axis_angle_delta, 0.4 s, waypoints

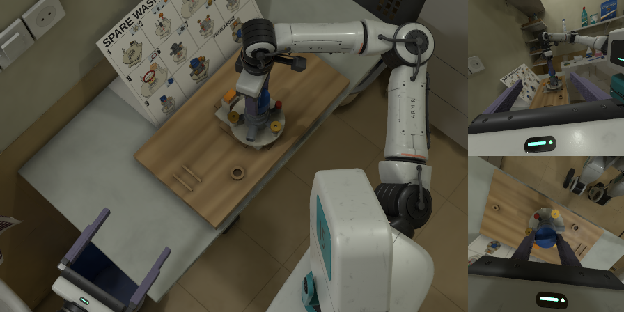R 439 -314 196, -1 0 -100, -22 98 0, 55. L 432 108 328, 7 -100 -7, -99 -6 -9, 128. Camera 90 216 1493, 22 -28 -93, -81 -58 -2

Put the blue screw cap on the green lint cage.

right position: 0.1 0.2 -1.6; rotation: 0.03 -0.11 0.99 11.2; gripper: 4.5
left position: 0.0 0.0 0.0
